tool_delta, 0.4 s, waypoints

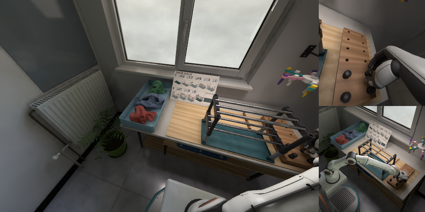R 912 637 301, 0 100 0, 76 0 65, 35, tips 21 38 177, 33 94 178, 9 94 178, -14 57 94, -31 55 84. Base. Camera 731, 0 68 74, 100 0 0

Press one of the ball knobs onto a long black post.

R500500513500500500499t500500500i500500500m500500499r500500500l501500500 B500500500
